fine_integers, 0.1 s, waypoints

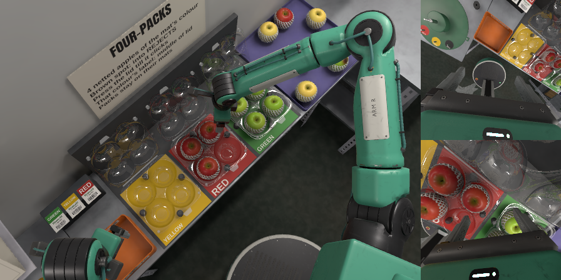R 542 -440 111, 9 -1 -100, 38 -92 5, 94. L 575 74 406, 0 0 -100, 0 -100 0, 110. Base. Camera 380 -12 1193, 13 -29 -95, -92 -40 0
54211,-43988,11116,30470,6125,1330,9445,57504,7388,40636,-31406,-6,34,11000,0,0,0

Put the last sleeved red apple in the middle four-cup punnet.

51376,-51297,11285,30676,6241,1068,9445,57516,7356,40645,-31407,-5,15,11000,11,31,0
